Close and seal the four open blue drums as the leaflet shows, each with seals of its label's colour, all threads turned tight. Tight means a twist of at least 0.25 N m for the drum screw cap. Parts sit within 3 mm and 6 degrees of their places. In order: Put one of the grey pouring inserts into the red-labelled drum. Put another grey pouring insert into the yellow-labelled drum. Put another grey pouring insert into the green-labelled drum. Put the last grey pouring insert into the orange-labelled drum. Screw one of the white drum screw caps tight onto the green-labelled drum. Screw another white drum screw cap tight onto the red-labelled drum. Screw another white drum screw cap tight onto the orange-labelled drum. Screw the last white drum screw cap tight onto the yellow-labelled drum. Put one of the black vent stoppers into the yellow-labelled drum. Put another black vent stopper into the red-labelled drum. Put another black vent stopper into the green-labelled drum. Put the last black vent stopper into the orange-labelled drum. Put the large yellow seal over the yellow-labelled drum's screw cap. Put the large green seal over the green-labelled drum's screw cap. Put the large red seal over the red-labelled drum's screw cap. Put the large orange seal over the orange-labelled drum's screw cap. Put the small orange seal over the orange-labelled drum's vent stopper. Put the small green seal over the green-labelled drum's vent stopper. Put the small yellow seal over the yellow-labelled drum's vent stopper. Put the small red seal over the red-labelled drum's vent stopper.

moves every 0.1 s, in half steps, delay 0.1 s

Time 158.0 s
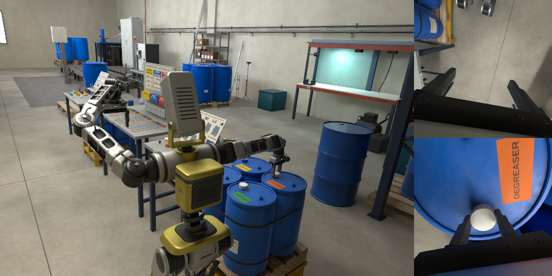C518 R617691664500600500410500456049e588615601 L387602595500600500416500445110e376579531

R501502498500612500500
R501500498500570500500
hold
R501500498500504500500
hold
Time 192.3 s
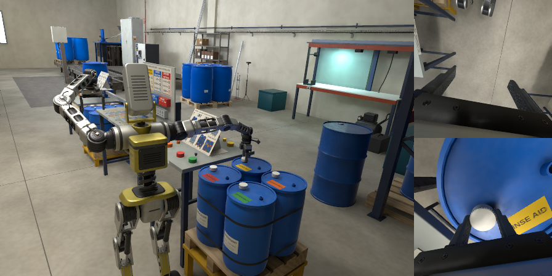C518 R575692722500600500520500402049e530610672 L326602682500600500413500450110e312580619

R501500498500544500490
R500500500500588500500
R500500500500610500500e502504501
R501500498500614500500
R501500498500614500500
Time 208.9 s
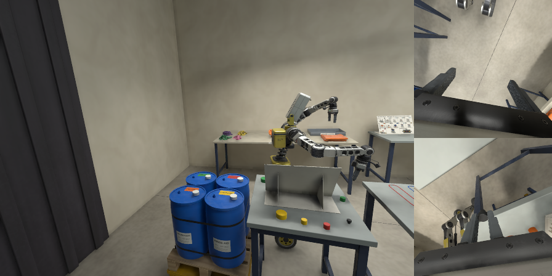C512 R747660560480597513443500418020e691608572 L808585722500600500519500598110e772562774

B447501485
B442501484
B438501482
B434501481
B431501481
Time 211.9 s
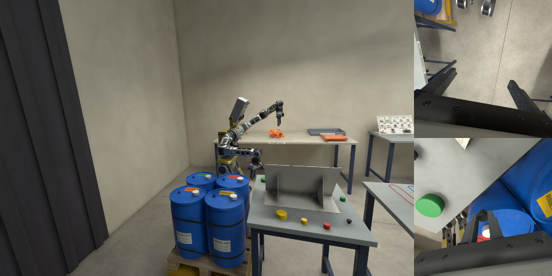C512 R573660590484597518424500435020e522605620 L681585732500600500544500590110e658562792

R403500466
R398498466
R397498464
R397500464499500498500
R397500464
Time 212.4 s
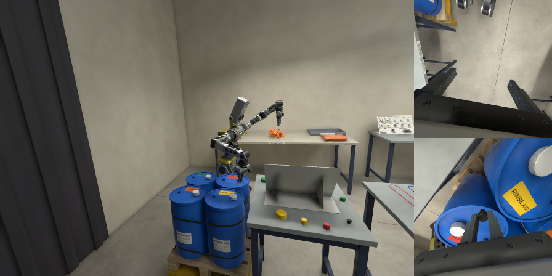C512 R549660582484597518424500435021e511594624 L681585733500600500544500590110e658562792

R397500464
R399500463
R398500466
R398498466
R397498464
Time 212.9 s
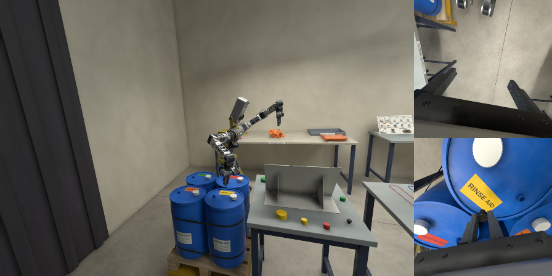C512 R518660572485597518424501435021e506587628 L681585732500600500544500590110e658562793

R399500463
R408502468498500501500
R421502472
R454500483
R486500494
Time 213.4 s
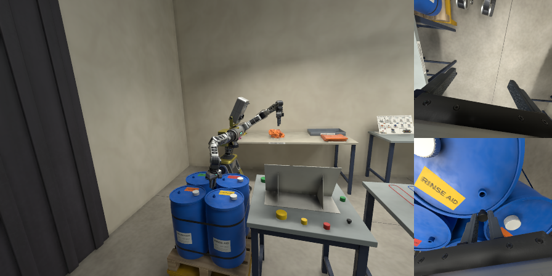C512 R496660564486597517424500436021e510593625 L681585732500600500544500590110e658562793

hold
hold
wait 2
R503500501
hold
hold
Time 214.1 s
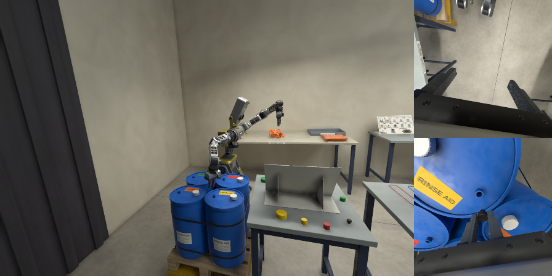C512 R496660564485597517424500435021e510593625 L681585732500600500544500590110e658562792

hold
R512502487500476500500
R522508478502454499500
R521520479502444499500
R513528485500448500500
R504530491498466501500
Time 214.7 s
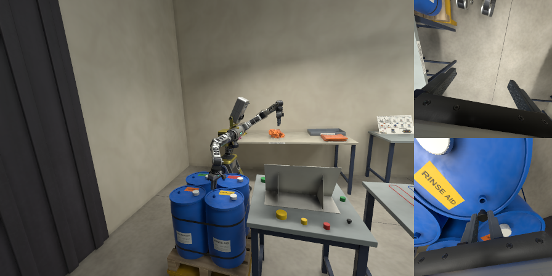C512 R500663560481597513448501414020e512596624 L681585732500600500544500590110e658562792

R501526497499486498500
R500524500499496498500
R500522500
R500520500
R500520500
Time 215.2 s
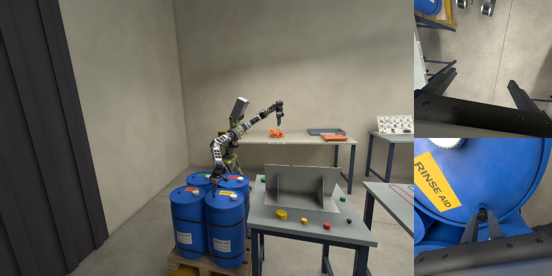C512 R500669560480597510458500409021e512597624 L681585732500600500544500590110e658562792

R500520500
R502522499
hold
R502508499500500500500
hold
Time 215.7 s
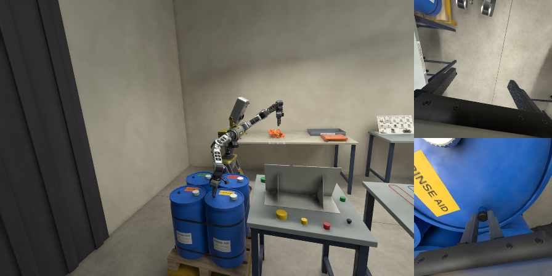C512 R500673560479597510458500409021e513599623 L681585733500600500544500590110e658562793

hold
R504502498
R504498498
hold
hold
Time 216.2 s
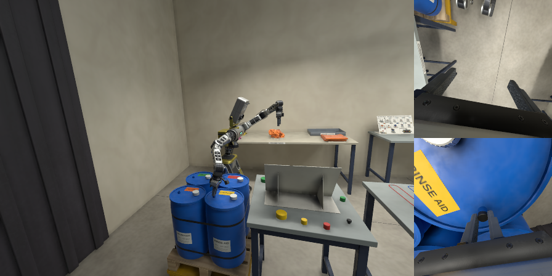C512 R500673560479597510458500409021e513599623 L681585732500600500544500590110e658562792

R502498499499500498522
hold
hold
hold
R500494500
R500470500
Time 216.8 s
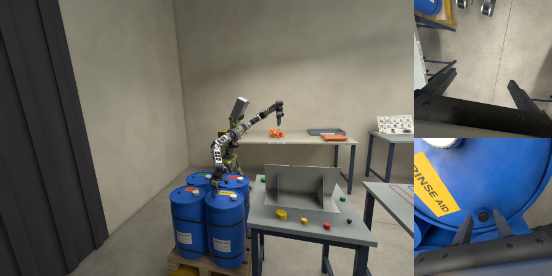C512 R501673560480597510458500409043e513599624 L681585732500600500544500590110e658562792

R504444503
R520440521499500498500e463448521
R539454543497500495500
R553474561496500493500
R563492572497500490500
